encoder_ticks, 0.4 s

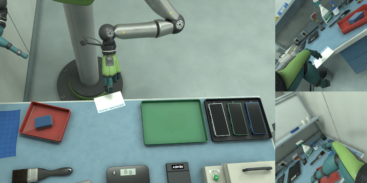R joints 38 26 -29 135 15 -90 111, 532 -88 1163, 54 71 -45, 77 -63 -7, 96, tips 15 -12 123, 21 106 124, 4 106 125, -13 107 122, -28 104 102. L joints 11 49 -48 138 -6 -90 73, 397 209 885, 17 6 -98, -96 -22 -18, 85, tips 15 2 124, 24 -95 125, 6 -100 125, -10 -40 66, -21 -39 59. Camera 908 292 1878, -44 5 -90, -10 99 10
2476,2348,1715,3586,2214,1018,3312,96,15,-12,123,21,106,124,4,106,125,-13,107,122,-28,104,102,2179,2606,1498,3620,1983,1023,2879,85,15,2,124,24,-95,125,6,-100,125,-10,-40,66,-21,-39,59

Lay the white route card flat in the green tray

2476,2348,1715,3585,2214,1018,3312,96,15,-12,123,21,106,124,4,106,125,-13,107,122,-28,104,102,2107,2582,1422,3571,1661,1065,2969,45,15,-20,124,24,-74,125,6,-80,125,-10,-41,67,-21,-39,60
